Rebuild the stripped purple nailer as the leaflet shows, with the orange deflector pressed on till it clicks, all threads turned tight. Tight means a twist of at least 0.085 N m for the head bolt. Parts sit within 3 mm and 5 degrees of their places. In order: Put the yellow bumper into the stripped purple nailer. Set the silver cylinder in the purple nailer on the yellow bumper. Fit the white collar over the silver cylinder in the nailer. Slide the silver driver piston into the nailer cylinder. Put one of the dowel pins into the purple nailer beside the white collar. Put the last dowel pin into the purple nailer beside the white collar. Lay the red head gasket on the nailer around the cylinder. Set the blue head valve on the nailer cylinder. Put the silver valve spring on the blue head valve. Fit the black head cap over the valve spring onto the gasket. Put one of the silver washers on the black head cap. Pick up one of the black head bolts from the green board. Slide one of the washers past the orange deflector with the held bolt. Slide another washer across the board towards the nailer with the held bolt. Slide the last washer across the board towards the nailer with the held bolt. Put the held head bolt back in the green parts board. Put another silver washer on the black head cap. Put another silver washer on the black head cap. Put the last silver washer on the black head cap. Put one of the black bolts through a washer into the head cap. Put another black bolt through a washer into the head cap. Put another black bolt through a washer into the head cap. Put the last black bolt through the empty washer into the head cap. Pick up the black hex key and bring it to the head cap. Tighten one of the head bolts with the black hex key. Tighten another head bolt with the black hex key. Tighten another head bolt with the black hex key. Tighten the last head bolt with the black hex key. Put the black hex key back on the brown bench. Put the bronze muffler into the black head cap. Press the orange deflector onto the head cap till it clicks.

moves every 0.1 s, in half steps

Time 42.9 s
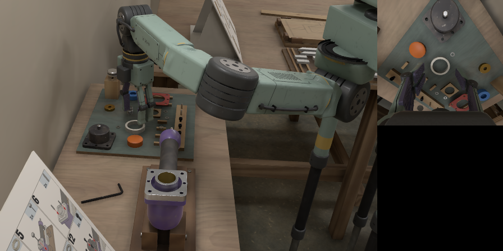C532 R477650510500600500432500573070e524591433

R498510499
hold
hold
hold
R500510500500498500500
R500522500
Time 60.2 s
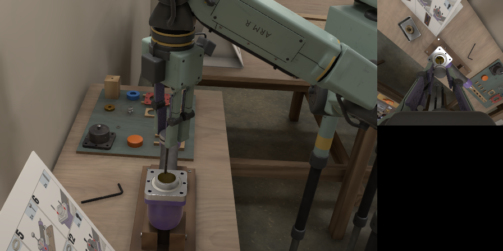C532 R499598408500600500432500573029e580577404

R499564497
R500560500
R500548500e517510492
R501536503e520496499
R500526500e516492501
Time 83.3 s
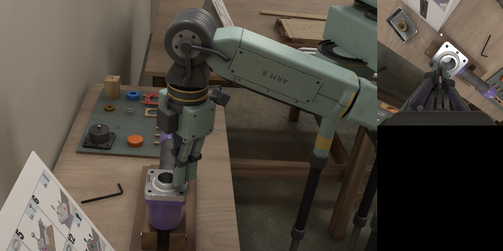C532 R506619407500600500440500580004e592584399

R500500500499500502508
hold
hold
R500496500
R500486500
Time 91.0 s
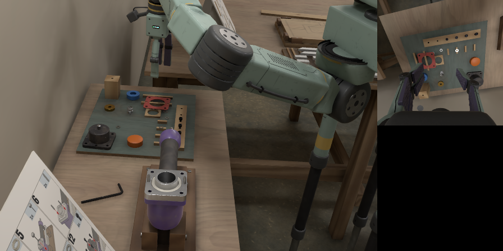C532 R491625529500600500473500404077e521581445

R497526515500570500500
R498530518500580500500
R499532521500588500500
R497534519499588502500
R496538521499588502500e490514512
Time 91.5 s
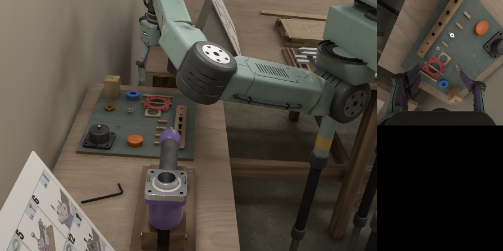C532 R490633534500600500414500449088e516591449

R497540519500586500500e492510512
R498546518500582500500
R497554515502568501500
R498556511502548501500
R500552507500526500500
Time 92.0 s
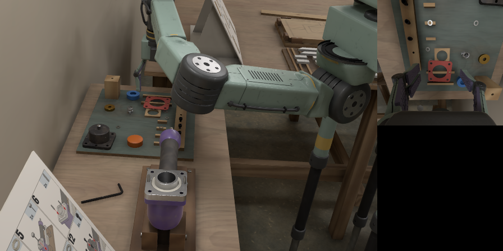C532 R490647538500600500400500507088e513598451

R501538503500512500500
R500526500
R500512500
R500504500
hold
hold
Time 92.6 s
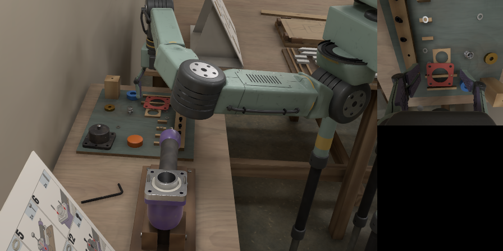C532 R490652538500600500401500510088e512601451

Re503486499
Re508460498
Re514440500
Re518434502
Re520432506
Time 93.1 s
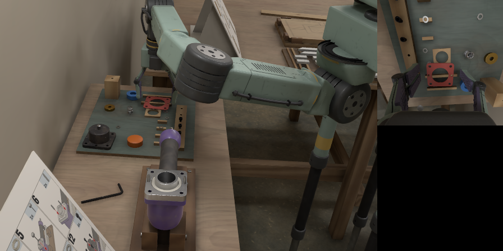C532 R490652538500600500401500510088e515590451

Re521434509
Re515456507
hold
hold
R500512500
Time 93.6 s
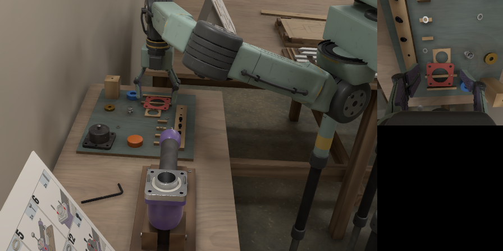C532 R490652538500600500401500510088e518581452

R500522500e491526496
R499526502e487538494
R499524502e489534495
R500518500
R500512500
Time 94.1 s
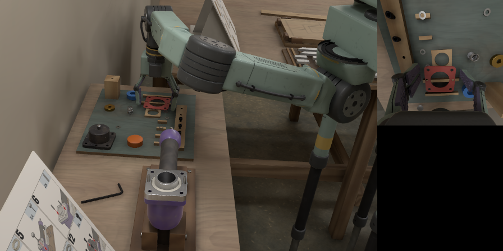C532 R489657538500600500401500510088e516588452

hold
hold
R500500500500498500474
hold
hold
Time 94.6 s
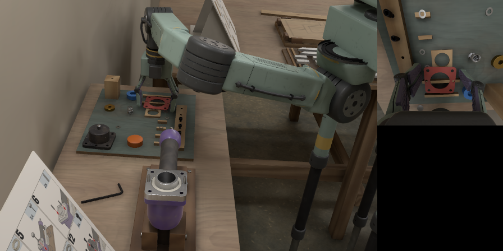C532 R489658538500600500400500510084e515588452

hold
hold
hold
hold
hold
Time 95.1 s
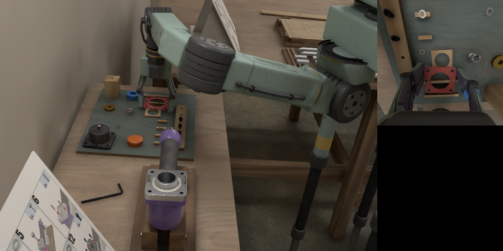C532 R489658538500600500400500509072e515588452

hold
hold
R500490500
R500480500
R500464500
R500452500
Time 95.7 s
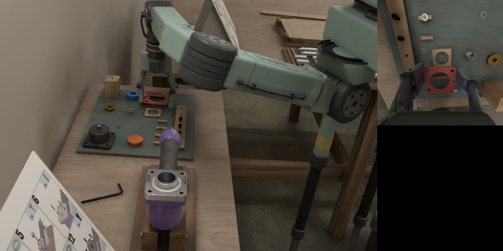C532 R489652538500600500400500509071e516586452

R499430497e502500497
R501416491e503500492
R501408472
R503410452
R505424429
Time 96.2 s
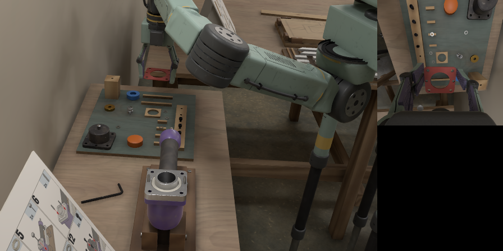C532 R490630531499600500400499509071e520581447

R507440412
R507456400499498497500
R507468393
R507478390498498499500
R507486390498498499500
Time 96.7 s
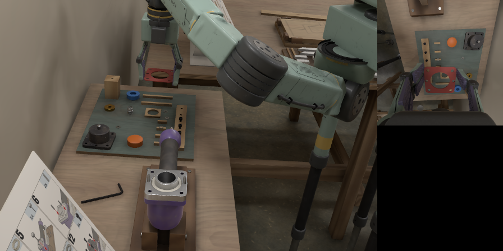C532 R492620503500600500400500508071e533580428

R507488386e569504430
R508488388498498499500e571502438
R507488390e569506445
R508488388500496500500e567514448
R507488390
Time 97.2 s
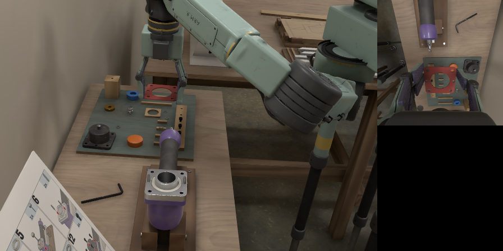C532 R494617476500600501400500506071e552582412

R507488390498498499500
R507488390e563502469
R507488390498498499500e572482477
R507486390e573476483
R508486388499498502500e560490484
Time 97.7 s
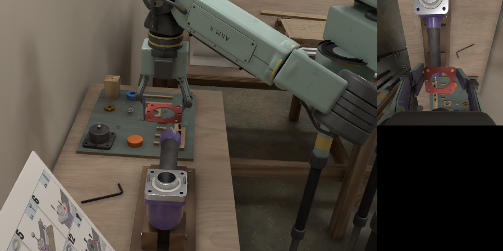C532 R496613444500600501400500505071e570582404

R506488387499496502500
R507488390
R506490392498498499500e542484498
R507494393e539478502
R507498400497498501500
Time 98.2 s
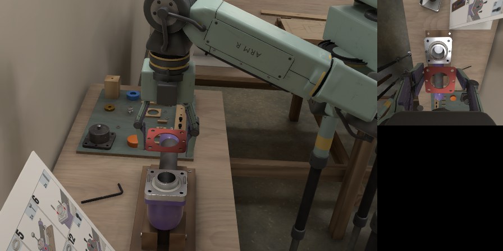C532 R499611415500600501400500503071e582581401

R505506411
R502516435
R501522458
R500526481
R500524496
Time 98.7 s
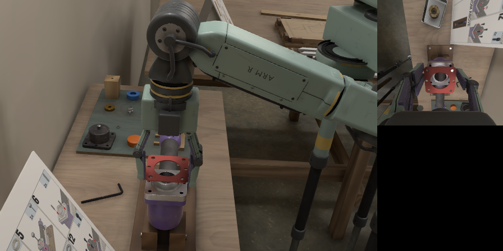C532 R499616402500600500400500502071e584584400

R499514502
R499504502
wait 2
R500508500500498500500
R500516500
R500518500
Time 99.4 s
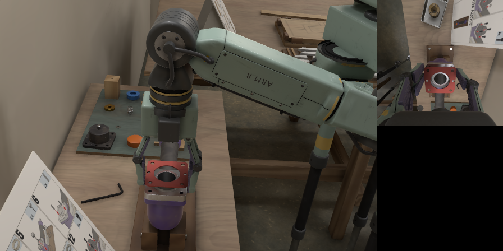C532 R499618402500600500400500501071e585586399

R499516502
R500514500
R500514500
hold
hold
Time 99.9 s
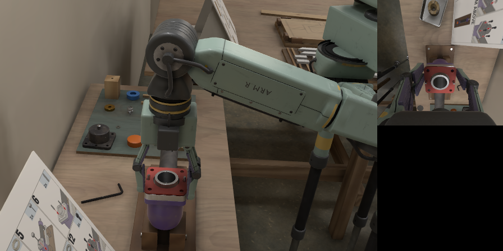C532 R499622402500600500400500501071e585587398

hold
R500502500500500500510
hold
hold
hold
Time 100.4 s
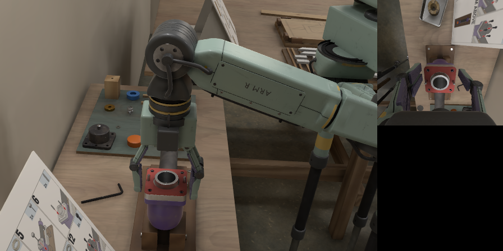C532 R499622402500600500400500501082e585587398

R500494500500500500473
R500486500
R498476506
R496468517500498500500
R492466538500494500500
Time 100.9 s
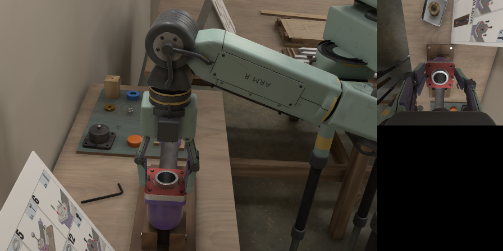C532 R499618404500600500400500501061e584585399

R488470563500492500500
R485480586500488500500
R483488601500486500500
R481494607503486499500
R481498611503484499500
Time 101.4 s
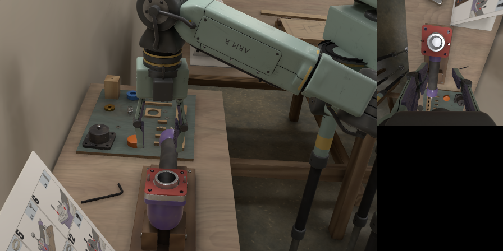C532 R495612426500600500401500490055e577579403

R482502610500484500500
R481502611500486500500
R481502607502486501500
R481504607502484501500e440496526
R481504607502484501500e434502529
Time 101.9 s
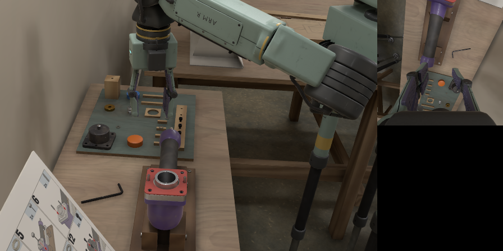C532 R489613456500600500403500475055e564574410

R480504608503486499500e434494536
R480502608501486498500e426504541
R482502610500486500500e425506547
R480504608502486501500e430500553
R482502610502484501500e428506556
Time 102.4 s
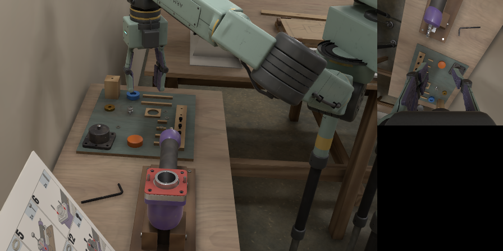C532 R484614485501600500407501463055e545574422

R482502610502484501500e428506563
R481504607500486500500e439496568
R480504608500486500500e444492576
R480502608501486503500e440512578
R480504608501486503500e442516582
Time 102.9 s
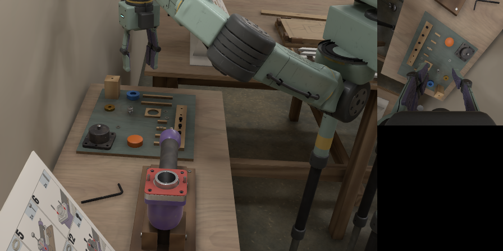C532 R479614514501600500413500450055e527574441

R480508608502484501500e451508587
R482516605502484501500
R483530601502486501500
R482548595502488501500
R483566582501490503500
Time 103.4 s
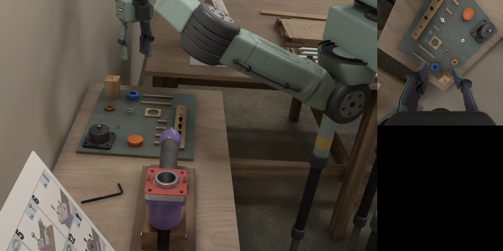C532 R474621542501600500421501439055e516577464

R488580563501492503500
R491592544502494501500
R494590525502496501500
R498576511
R499558502
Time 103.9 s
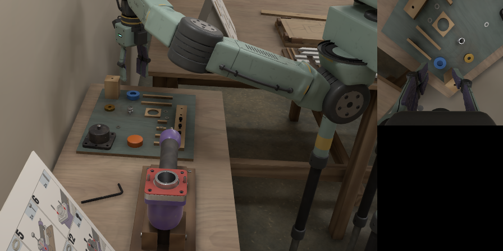C532 R472643553500600500424500434055e511587472

R500540500
R498524499
hold
hold
hold
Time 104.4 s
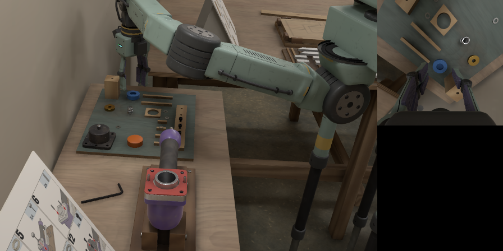C532 R471649553500600500424500435055e510590471

R501508498
R503516499
R503522499
R501524498
R499520497
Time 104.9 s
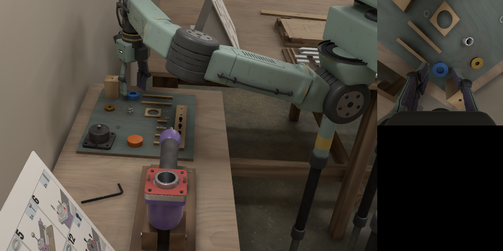C532 R472654553500600500424500435055e509591470

R500514500
R500510500
R500508500
hold
hold
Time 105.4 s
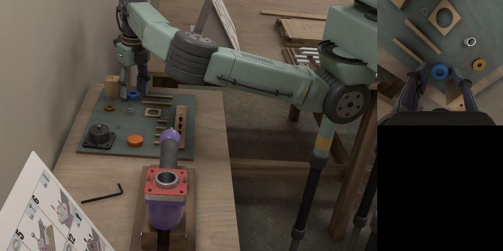C532 R472656553500600500424500435055e509593470

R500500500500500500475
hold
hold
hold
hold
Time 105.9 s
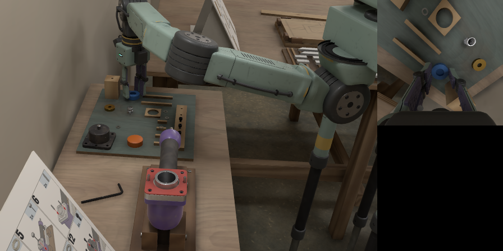C532 R472656553500600500424500435037e509593470

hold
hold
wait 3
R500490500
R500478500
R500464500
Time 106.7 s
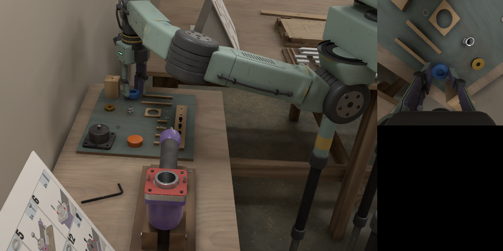C532 R472654553500600500424500435037e509592470

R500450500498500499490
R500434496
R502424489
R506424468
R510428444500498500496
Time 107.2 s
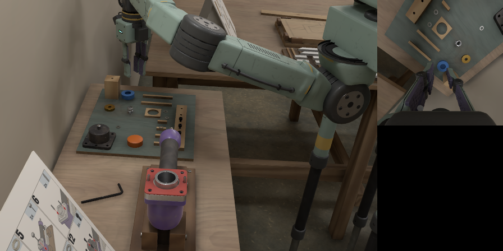C532 R472636550500600500424500435027e512584469

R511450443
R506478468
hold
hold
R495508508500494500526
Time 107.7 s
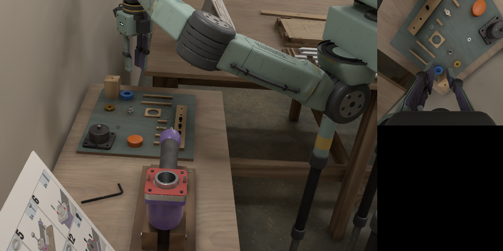C532 R474630542500600500425500434029e515580463

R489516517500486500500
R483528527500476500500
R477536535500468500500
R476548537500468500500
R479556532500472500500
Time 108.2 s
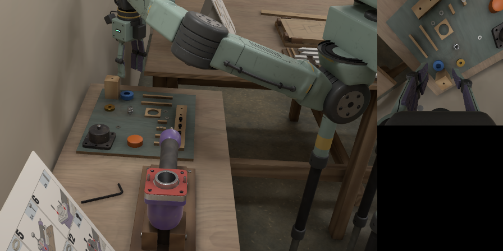C532 R470636549500600500439500421055e512583470

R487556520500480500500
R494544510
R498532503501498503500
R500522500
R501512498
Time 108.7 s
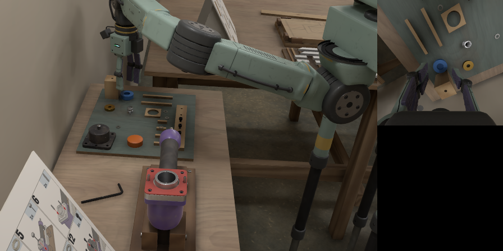C532 R467649552500600500449500414055e510588473

R500504500
hold
hold
R500508500500494500500
R501516498501488498500
R501522498501486498500
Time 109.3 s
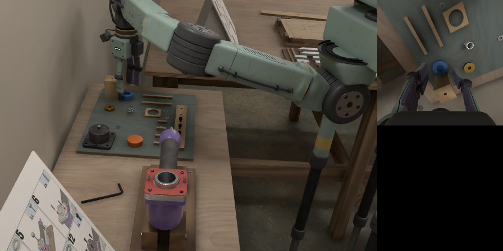C532 R467650552500600500451500413055e510589472

R501522498500488500500
R500518500500492500500
R500514500
R500510500
R500508500
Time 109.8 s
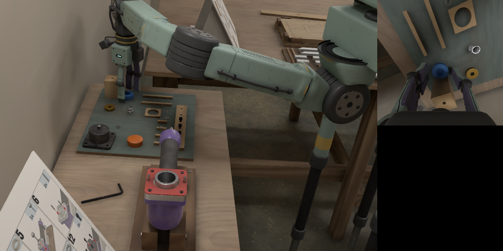C532 R467655552500600500458500409055e509591472

hold
hold
R500500500500500500474
hold
hold
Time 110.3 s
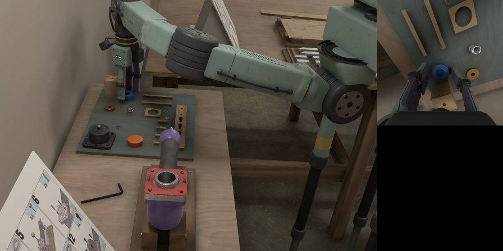C532 R467656552500600500458500409049e509591472

hold
hold
hold
hold
hold
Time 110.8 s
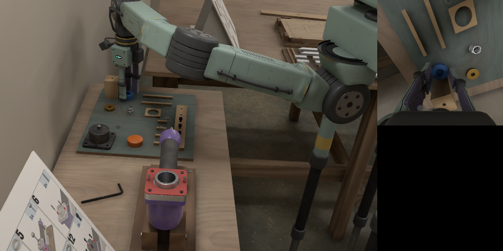C532 R467656552500600500458500409037e509591472

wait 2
R500490500
R500478500
R500462500
R498450499
R500432496
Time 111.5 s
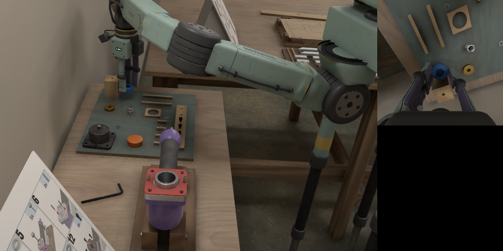C532 R467648552500600500458500409037e510588472

R503424488
R506422468
R511428445e517478456
R518442424e517494433
R521454409e523494420
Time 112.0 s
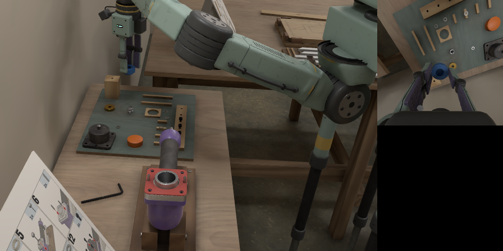C532 R470629541500600501458501409037e515581463

R520464399
R523472394
R523480394
R523482391498500499500
R522484393
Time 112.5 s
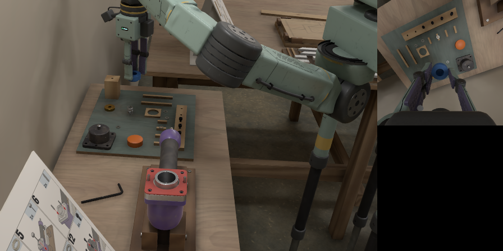C532 R476622513500600501458500409037e526578440

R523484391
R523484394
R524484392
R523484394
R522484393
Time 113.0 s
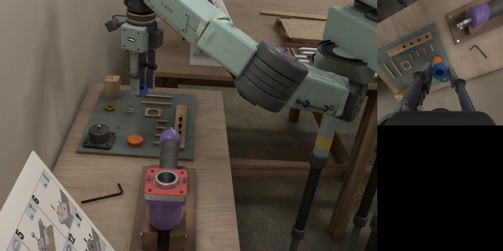C532 R482618488500600500458500409037e542579421

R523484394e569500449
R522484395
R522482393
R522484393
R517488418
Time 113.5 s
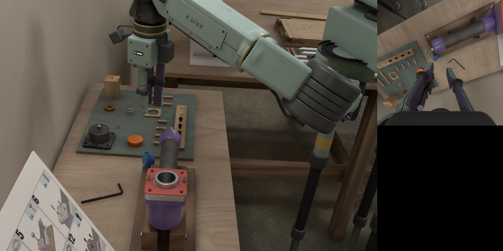C532 R489613456500600501458500409029e560581408

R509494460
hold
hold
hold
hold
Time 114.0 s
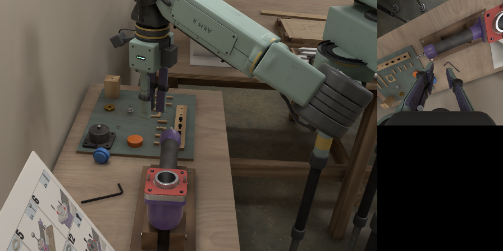C532 R490612451500600500458500409029e562581407

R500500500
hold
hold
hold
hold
